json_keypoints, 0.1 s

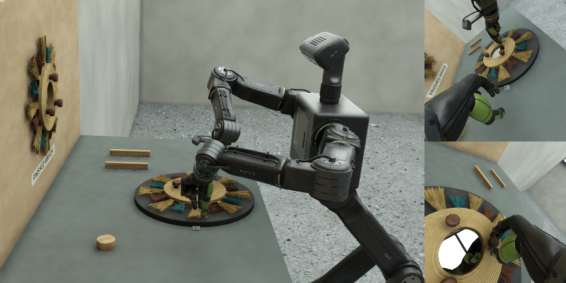R 401 -56 901, 1 0 -100, 43 -90 1, 18, tips 12 31 124, 24 63 125, 7 65 125, -10 43 56, -22 42 51. L 428 281 942, 0 0 -100, -26 96 0, 35, tips 16 -22 124, 23 -72 126, 7 -72 125, -10 -41 66, -21 -39 60. Base. Camera 508 1628 1580, -7 -95 -31, -100 6 6
{"right": {"points": [399.9, -55.3, 1020.5, 393.1, -38.7, 900.4, 409.6, -73.1, 900.7], "thumb": [12.3, 31.0, 123.6], "index": [24.3, 63.4, 124.7], "middle": [6.9, 65.0, 125.3], "ring": [-9.9, 42.9, 55.7], "little": [-21.9, 42.1, 50.9]}, "left": {"points": [427.5, 281.5, 1061.7, 420.8, 307.4, 941.6, 435.2, 254.7, 941.9], "thumb": [15.6, -22.0, 124.3], "index": [23.4, -71.8, 125.8], "middle": [6.6, -71.6, 125.4], "ring": [-10.0, -40.6, 66.3], "little": [-21.0, -39.3, 59.6]}, "base": [0.0, 0.0, 0.000]}

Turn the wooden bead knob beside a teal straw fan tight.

{"right": {"points": [400.0, -55.3, 1020.6, 397.0, -47.0, 900.5, 405.7, -65.0, 900.7], "thumb": [29.1, 62.0, 109.5], "index": [21.3, 47.4, 119.7], "middle": [5.8, 49.5, 118.7], "ring": [-10.0, 42.3, 56.0], "little": [-21.4, 41.7, 51.1]}, "left": {"points": [427.9, 281.6, 1061.5, 421.3, 307.5, 941.4, 435.7, 254.7, 941.7], "thumb": [15.4, -22.2, 124.3], "index": [24.1, -72.0, 125.8], "middle": [6.6, -71.5, 125.4], "little": [-20.7, -39.3, 59.7]}}
